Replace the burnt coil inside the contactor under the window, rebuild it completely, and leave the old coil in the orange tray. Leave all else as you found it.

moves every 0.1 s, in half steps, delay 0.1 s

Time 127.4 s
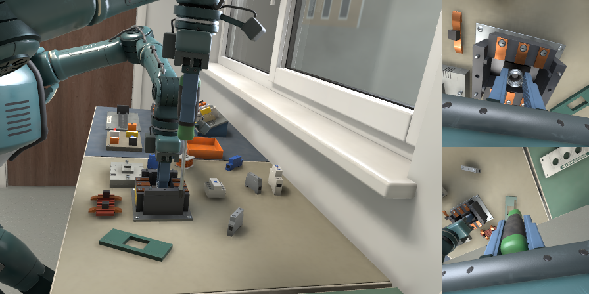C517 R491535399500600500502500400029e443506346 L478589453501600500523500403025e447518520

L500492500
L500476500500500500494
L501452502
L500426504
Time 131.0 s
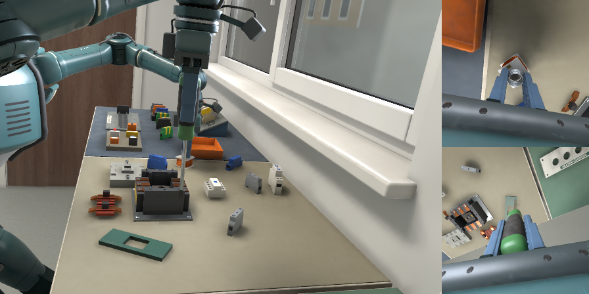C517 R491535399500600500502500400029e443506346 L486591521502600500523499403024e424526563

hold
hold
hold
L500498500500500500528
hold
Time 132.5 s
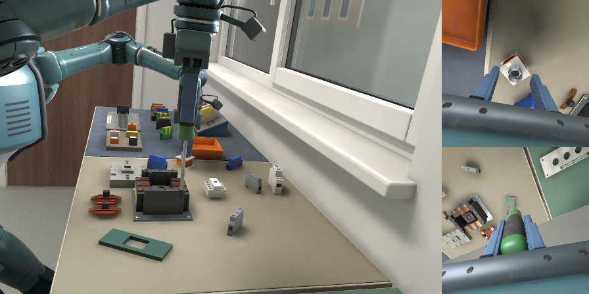C517 R491535400500600500502500400029e443506346 L486587520502600500523499403052e423525563

L496430460
L492468427
L488494403
L489502396e539482449
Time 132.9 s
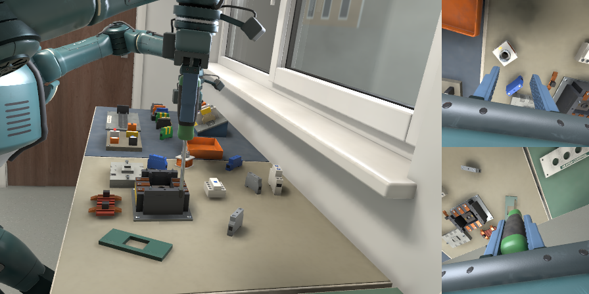C517 R491535400500600500502500400029e443506346 L485574511502600500523499403052e425518558

L489500396e539478442
L487500397
L488500399500500500500
L488500399
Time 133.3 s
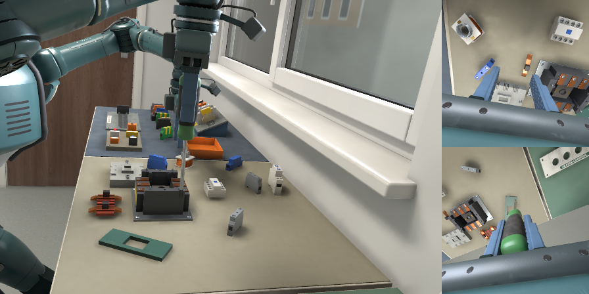C517 R491535399500600500502500400029e443506346 L482574488502600500523500403052e434514546

L487500397
L490500398e529488422
L490512407
L492530420
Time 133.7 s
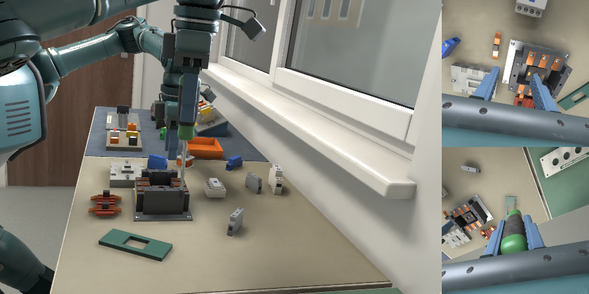C517 R491535400500600500502500400029e443506346 L480574465501600500523500403052e442512530

L493552445
L497574476
L498572497e513528494
L499550503
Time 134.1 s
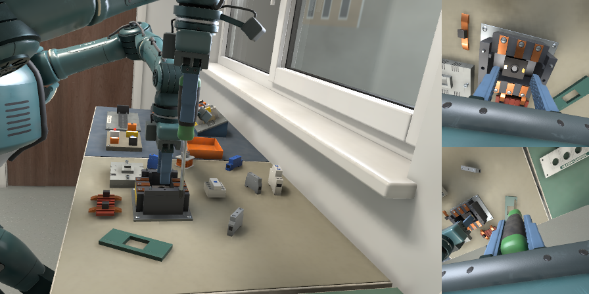C517 R491535399500600500502500400029e443506346 L478585453501600500523500403052e447517520

L500528500
hold
hold
hold
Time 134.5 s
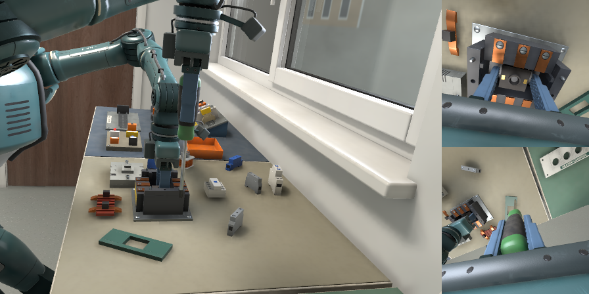C517 R491535399500600500502500400029e443506346 L478593453502600500523500403052e448520520

hold
L500500500500500500487
hold
hold
L500500500
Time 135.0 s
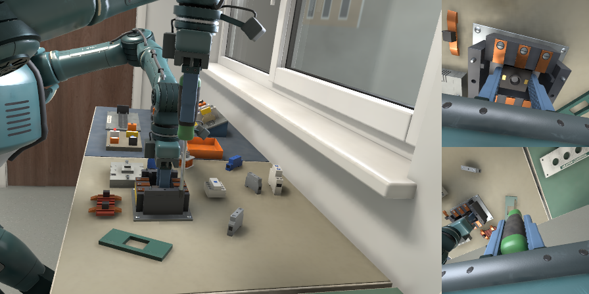C517 R491535400500600500502500400029e443506346 L478593453502600500523500403044e448520520

L500498500
L500484500500500500493
L500464500500500500504
L500436500
L502416503e482460505
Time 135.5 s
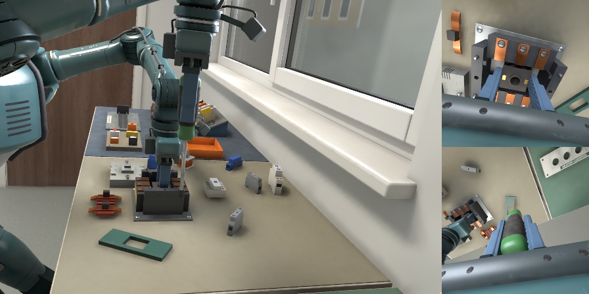C517 R491535399500600500502500400029e443506346 L478589453502600500523500403043e447518520

L505414518
L509426540
L513458570
L518486593
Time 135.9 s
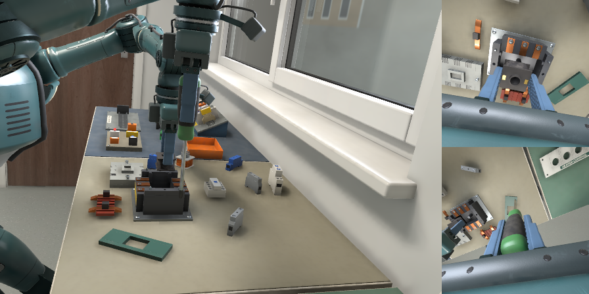C517 R491535399500600500502500400029e443506346 L479571457502600500523500403043e443511524

L520500603e473506574
L521502605e470506569
L520498603e470510564
L520498603500500500500e469514560
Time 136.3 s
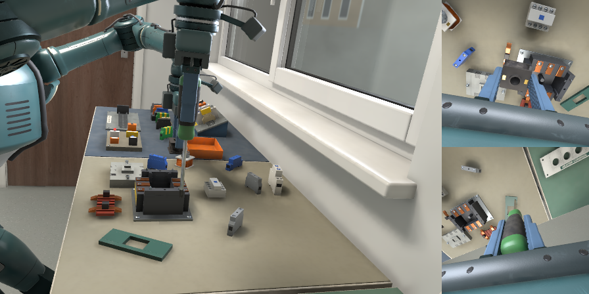C517 R491535400500600500502500400029e443506346 L484570479502600500523499403043e437512539

L520500603e468512554
L521500605
L520498603
L520500603
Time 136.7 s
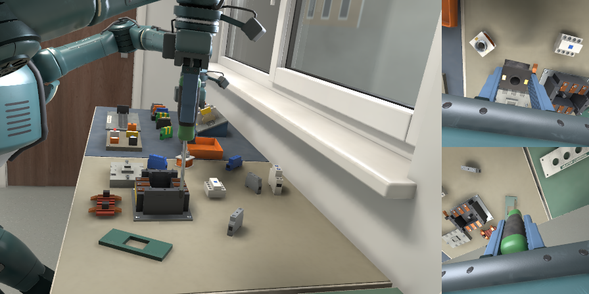C517 R491535399500600500502500400029e443506346 L488570503502600500523499403043e430515552

L522500602
L522498602e478510526
L520498603e481508522
L520498603e485510517
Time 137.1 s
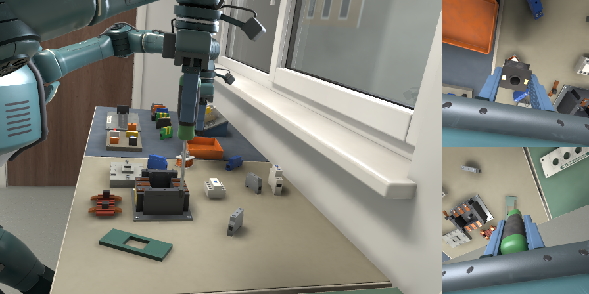C517 R491535400500600500502500400029e443506346 L493570526501600500523499403043e425519559

L522500602e491514513
L520504599e498514508
L516526582500500500500e500518507
L513550558e502524506
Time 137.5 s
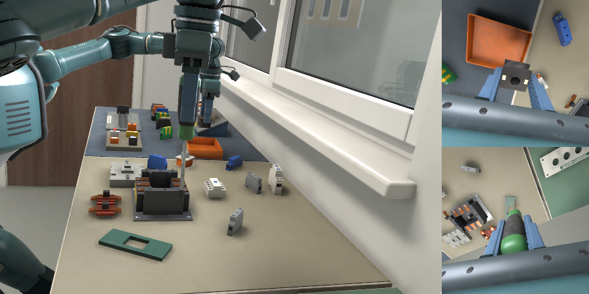C517 R491535400500600500502500400029e443506346 L497570549501600500523499403043e423522562

L507560529
L503556508
L500534500
hold
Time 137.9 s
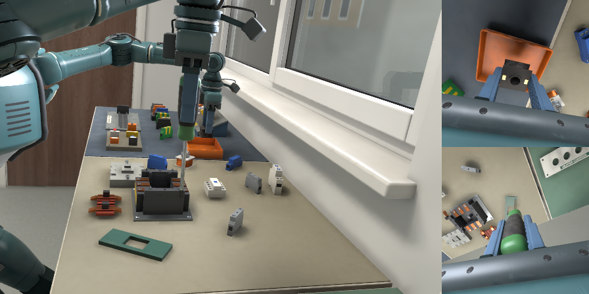C517 R491535400500600500502500400029e443506346 L499582557501600500523500403043e423528564

hold
hold
L499514506
L499532510
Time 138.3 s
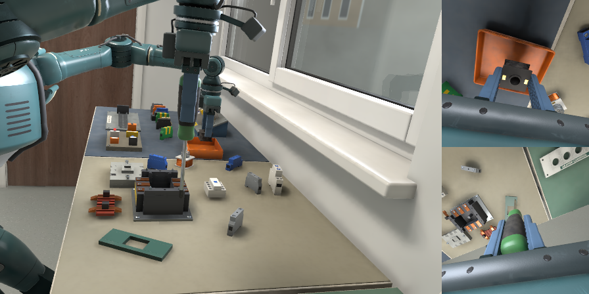C517 R491535399500600500502500400029e443506346 L499584557502600500523500403043e423528564

L498540508
L500536504
L500526500
L500518500
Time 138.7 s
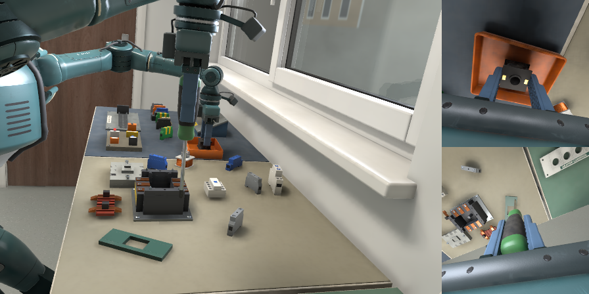C517 R491535400500600500502500400029e443506346 L499592558501600500523500403043e423532565

hold
hold
hold
L500500500500500500510
L500500500500500500509
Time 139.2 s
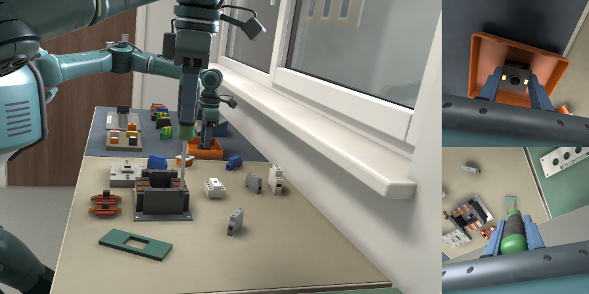C517 R491535399500600500502500400029e443506346 L499594558502600500523500403043e423533565

hold
hold
L500486500
L500462500e498478497
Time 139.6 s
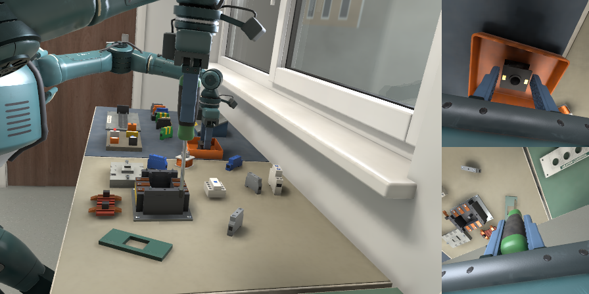C517 R491535399500600500502500400029e443506346 L499594558502600500523500403052e423533565

L500434500
L499414498
L496424486500508500500
L487454465500520500500
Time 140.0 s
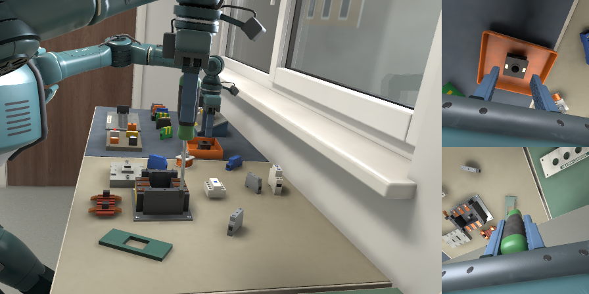C517 R491535399500600500502500400029e443506346 L499580558502600500523500403052e423527564

L482482450500528500500
L481494444500532500500e494490502
L479500440500534500500e496490500
L478500438500534500500e496492500
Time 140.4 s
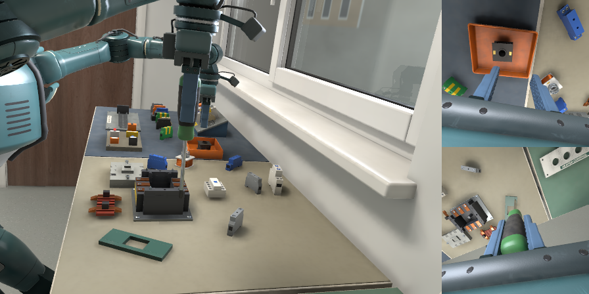C517 R491535399500600500502500400029e443506346 L495574548502600500504500400052e421524565

L479500440500534500500
L480500439500534500500
L480500439500532500500
L479500440498532501500
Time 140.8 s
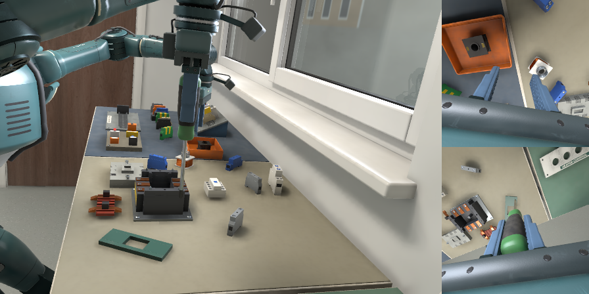C517 R491535399500600500502500400029e443506346 L491574535502600500478501402052e421523564

L479508445498532501500
L482522450500528500500
L487536465500520500500e508504495
L495546484
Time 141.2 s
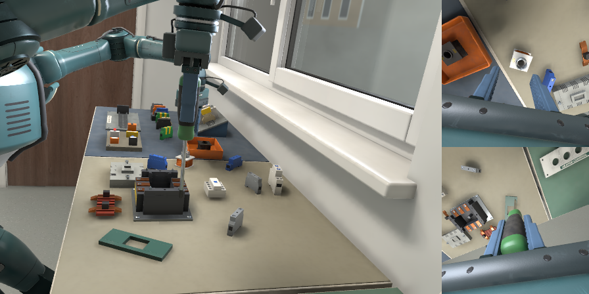C517 R491535399500600500502500400029e443506346 L486577522502600500456501410052e422524563

L501538497
L501520502
L498504501
hold
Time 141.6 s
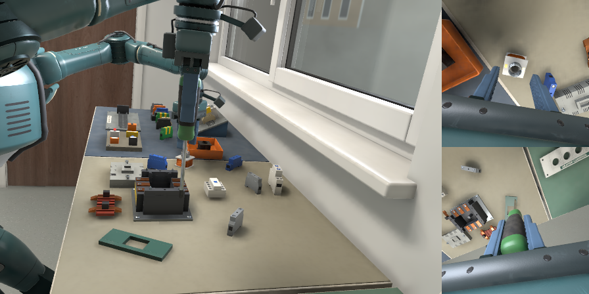C517 R491535400500600500502500400029e443506346 L486584520502600500452501412052e423526563

hold
L501526502
L502550503500498500500
L501550502
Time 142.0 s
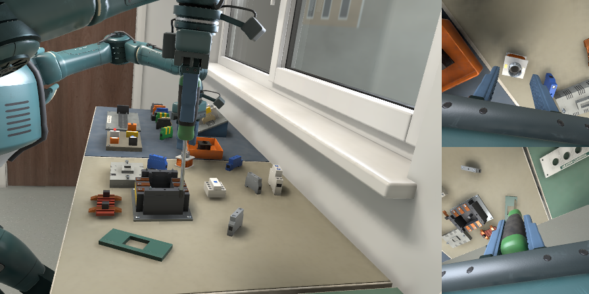C517 R491535399500600500502500400029e443506346 L486586520502600500452501412052e423527564

L500536500
L500520500
hold
hold
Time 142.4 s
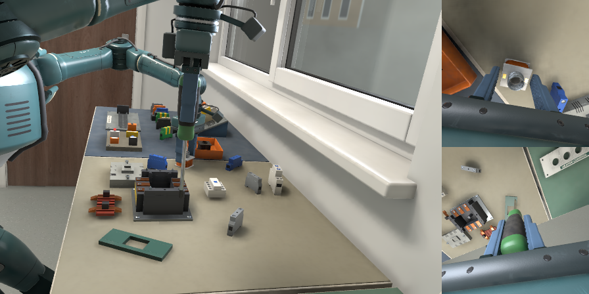C517 R491535399500600500502500400029e443506346 L486595521502600500453501412052e424530564

hold
L500500500500500500487
hold
hold
hold
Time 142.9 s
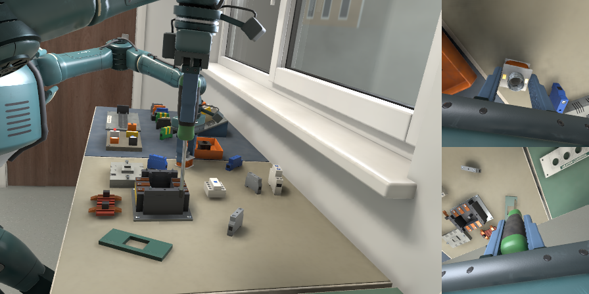C517 R491535399500600500502500400029e443506346 L486595521502600500453501412044e424530564

L500492500
L500476500500500500493
L500450500500500500504e495472496
L500420500
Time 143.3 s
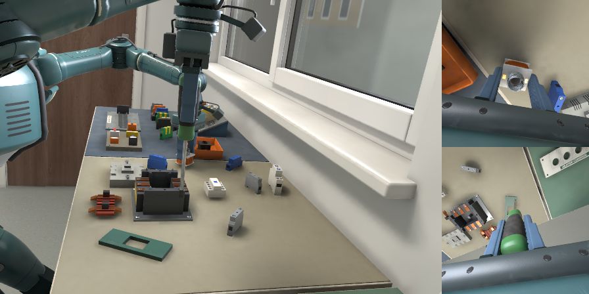C517 R491535400500600500502500400029e443506346 L486591521502600500453501412043e424530564

L500406493
L499406484500496500500
L495430458500486500500
L491466423500476500500e524468463
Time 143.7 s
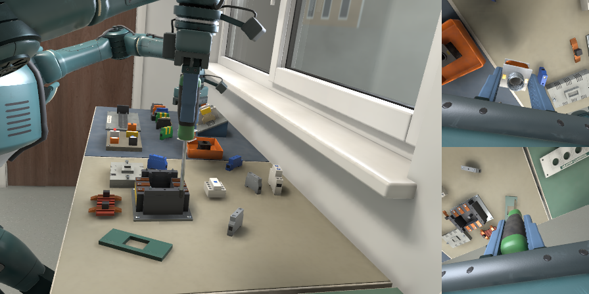C517 R491535400500600500502500400029e443506346 L486572518502600500456501410043e423522562

L489492400501470502500e534472453
L487500394500466500500e538478448
L486500393500466500500e537480446
L487498394500468500500e537478439
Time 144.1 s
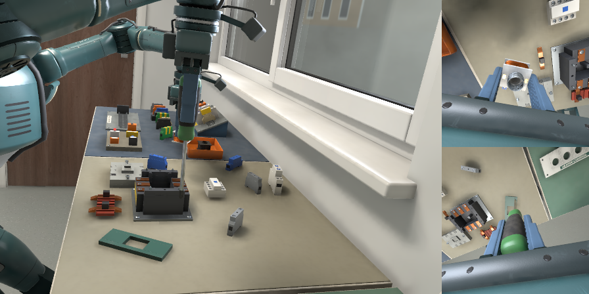C517 R491535399500600500502500400029e443507346 L483570496502600500478501403043e430516552

L487500394500468500500e534480434
L487500394500466500500e532482430
L487498394499466498500e528482425
L489498396499466498500e525484420
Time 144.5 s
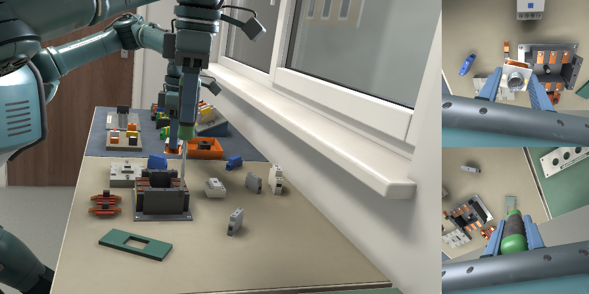C517 R491535399500600500502500400029e443506346 L480570472501600501503501400043e438511537

L489514408498470501500e522494427
L491540430498478501500
L495558458499486498500
L498562482
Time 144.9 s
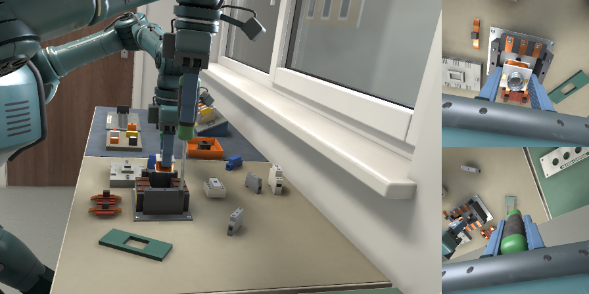C517 R491535399500600500502500400029e443506346 L478576454501600500523500403043e443510521

L498548497
L499522503
hold
hold
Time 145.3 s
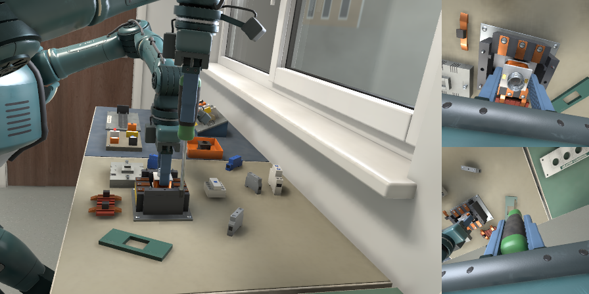C517 R491535400500600500502500400029e443506346 L478584453502600500524499403043e446514520

hold
L500502500
L500506500
L500512500
L500514500
L500518500
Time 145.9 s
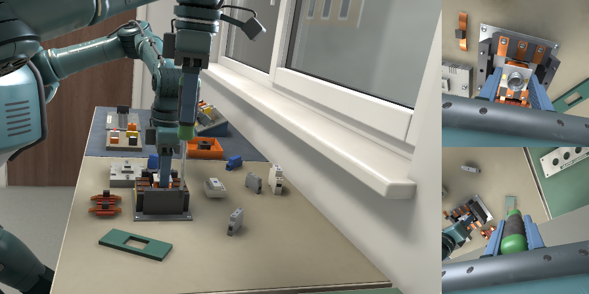C517 R491535399500600500502500400029e443506346 L478585453502600500524500403043e446515520

L500522500
L500520500e502504496
L500516500e502502496
L500512500e502504499
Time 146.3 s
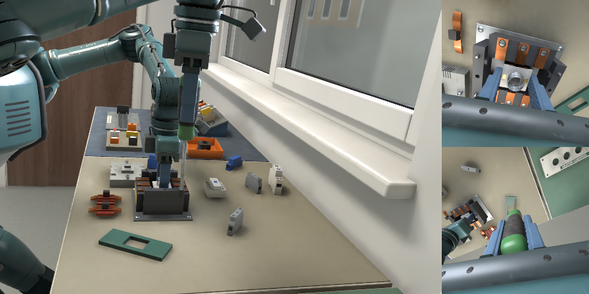C517 R491535399500600500502500400029e443506346 L478590453502600500524500403043e447517519

L500512500e502506499
Le502504499
hold
hold
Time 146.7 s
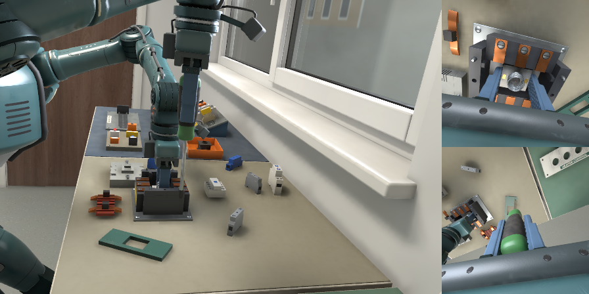C517 R491535399500600500502500400029e443506346 L478592453502600500524500403043e447518519

hold
L500502500500500500510
L500502500500500500509
hold
hold
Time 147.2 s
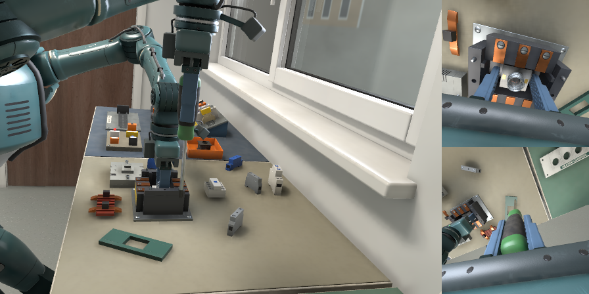C517 R491535399500600500502500400029e443506346 L478592453502600500524499403052e447518519

L500484500
L500454500
L497428499500502500500
L493416497500508500500e482462502
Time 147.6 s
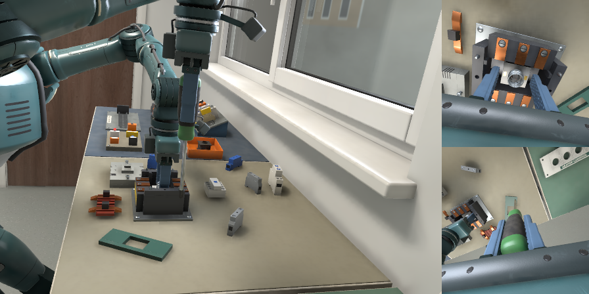C517 R491535399500600500502500400029e443506346 L478588453502600500524500403052e446516520

L485432495500522500500e486468500
L475464490501544502500e493486500
L467490485501558502500
L464500485500562500500
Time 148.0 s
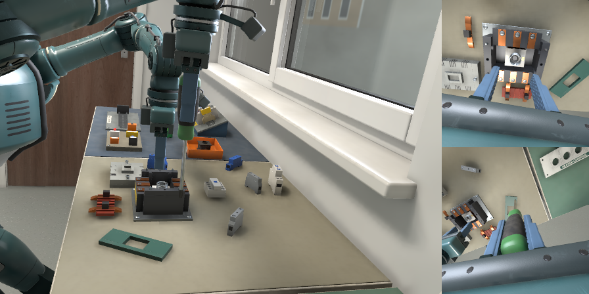C517 R491535399500600500502500400029e443506346 L475574452502600500505500400052e444510520

L463500486500562500500
L463500486500562500500
L462500484500562500500e501502494
L462500484500560500500e502500492
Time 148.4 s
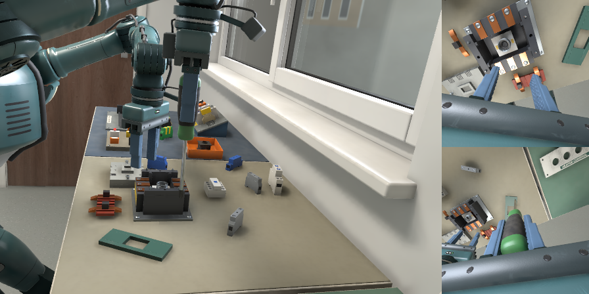C517 R491535399500600500502500400029e443506346 L467574448502600500458501409052e445512520

L462500484501560502500e505504492
L462500484501562502500
L463502483500562500500
L464502485500562500500
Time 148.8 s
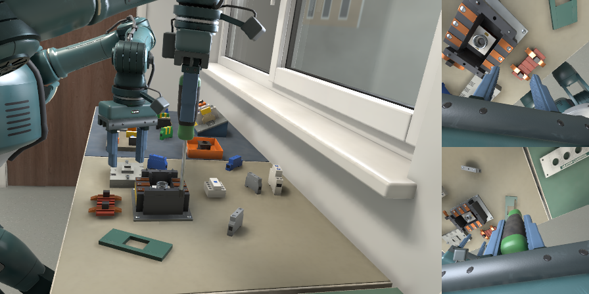C517 R491535400500600500502500400029e443506346 L458574444502600500422501438052e445513519

L469516489500552500500
L476544492500538500500e510520489
L484562494500522500500e511524491
L493564497e512528493
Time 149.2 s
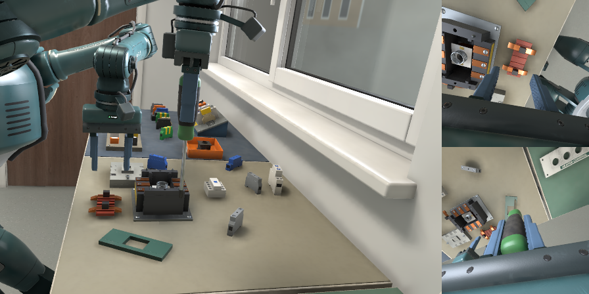C517 R491535399500600500502500400029e443506346 L451579442502600500404502473052e447517517

L500548500
L500522500500500500500
hold
L500500500
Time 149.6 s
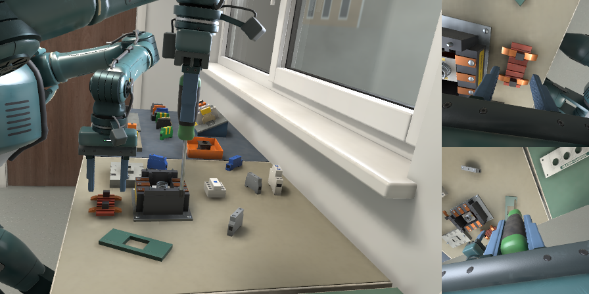C517 R491535400500600500502500400029e443506346 L450589441502600500403502477052e449521516

hold
L501514502500500500493
L500536500
L500546500
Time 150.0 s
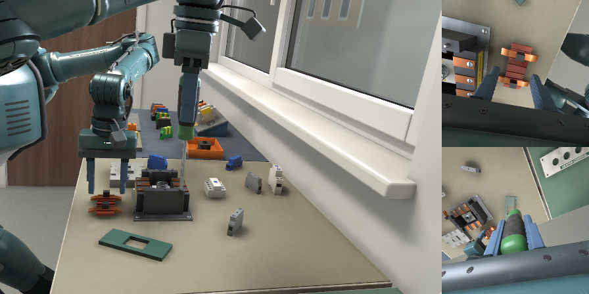C517 R491535399500600500502500400029e443506346 L451591441502600500403502477047e449522516

L500540500
L498526501
hold
L500502500
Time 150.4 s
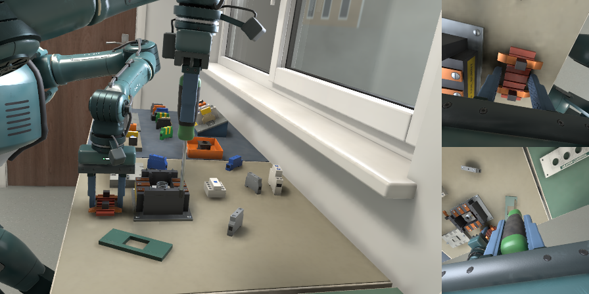C517 R491535399500600500502500400029e443506346 L450599441502600500403502477045e451526515

hold
hold
L500500500500500500485
hold
hold
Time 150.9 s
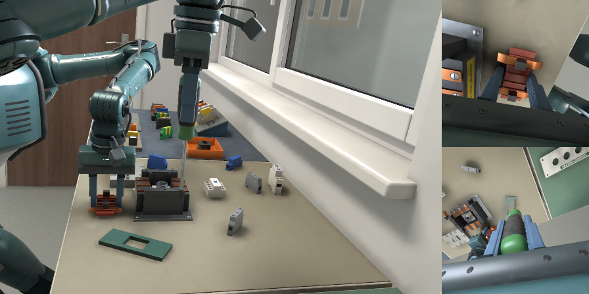C517 R491535399500600500502500400029e443506346 L450599441502600500403502477036e451526515

hold
L500492500
L500480500500500500492
L500458500
L500432500e487462506
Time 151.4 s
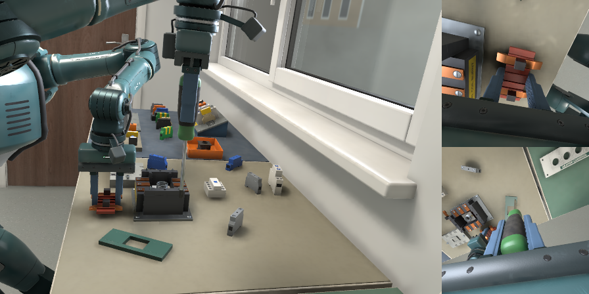C517 R491535399500600500502500400029e443506346 L450597441502600500403502477035e450526515

L502414499e484456505
L503406501e483456506
L523422509503500501500
L554454522504500502500
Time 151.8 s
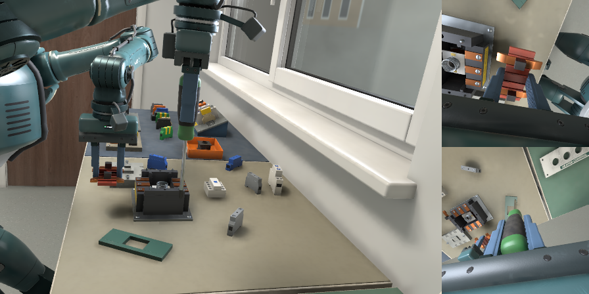C517 R491535399500600500502500400029e443506346 L451579441502600500403502477035e447517516

R500500500 L578480533506498501500
L588494539506498501500
L586506538506500501500e505512504
L578520533506500501500e506514498
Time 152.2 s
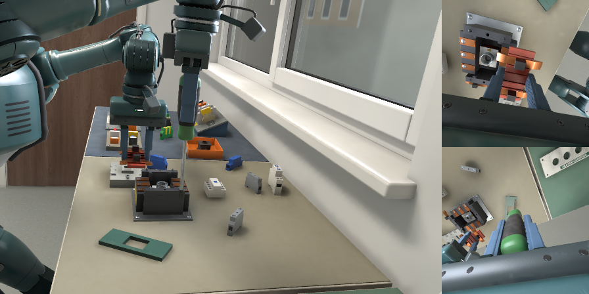C517 R490535399500600500502500400029e443506346 L466573448500600503403501476035e447517519

L557534523504500500500
L525546510
L504540502
hold
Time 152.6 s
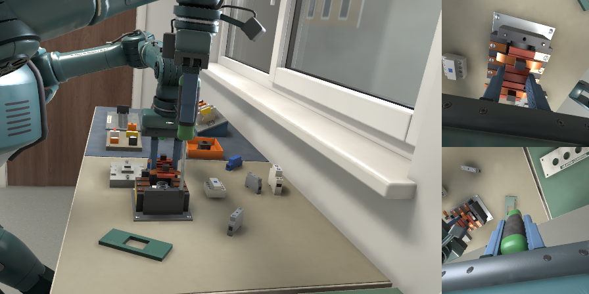C517 R491535399500600500502500400029e443506346 L478580453500600506403501476035e449522519

L500504500
hold
hold
L499504498502500499500
L497508499
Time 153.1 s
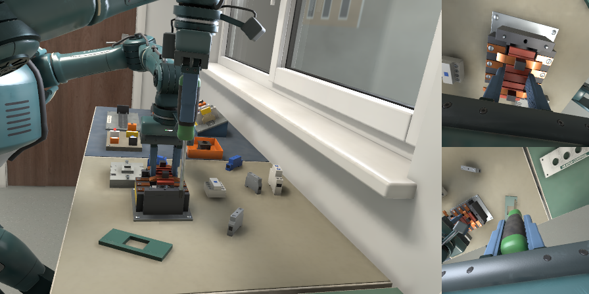C517 R490535399500600500502500400029e443506346 L478582453500600506403501476035e449523519

L497510499503502501500
L500510500
L501506497500500500500
L501502494
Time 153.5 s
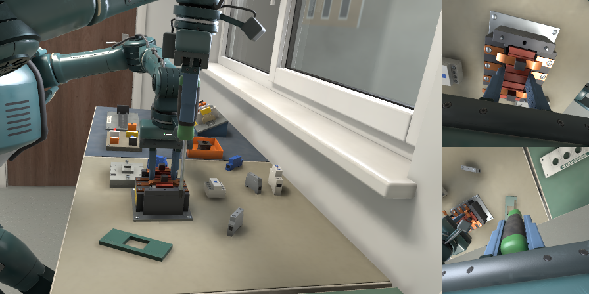C517 R490535399500600500502500400029e443506346 L478584453500600508403502477035e449524518

L501502497496500498500
L501506497492500498500
L500506500490500499500
L500506500492500498500
